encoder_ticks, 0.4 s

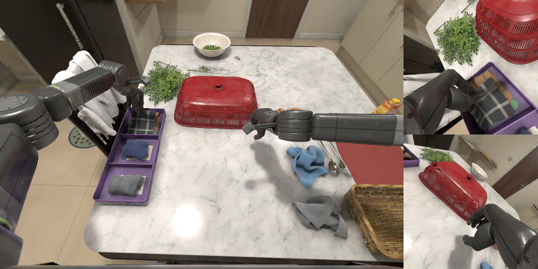R joints 89 54 -111 121 31 -58 84, 466 -190 137, 11 1 -99, 99 10 11, 26, tips 15 27 124, 21 67 125, 4 68 125, -13 68 122, -28 70 110. L joints 78 28 -93 45 84 -57 13, 628 275 72, -32 4 -95, -94 10 32, 0, tips 16 -38 124, 20 -52 126, 5 -52 126, -13 -47 122, -28 -49 109. Torso joints 318. Base. Head 0 52. Camera 80 0 641, 60 0 -80, 0 -100 0
3063,2662,782,3425,2396,1383,3007,26,15,27,124,21,67,125,4,68,125,-13,68,122,-28,70,110,2938,2370,989,2559,3004,1396,2195,0,16,-38,124,20,-52,126,5,-52,126,-13,-47,122,-28,-49,109,318,0,0,2048,2049,2639

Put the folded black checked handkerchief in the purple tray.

3063,2662,782,3425,2395,1384,3007,25,15,27,124,21,67,125,4,67,125,-13,67,121,-28,70,110,2920,2295,1013,2407,3035,1390,2103,0,19,-70,108,19,-32,117,5,-41,121,-13,-47,122,-27,-50,109,318,0,0,2048,2047,2638
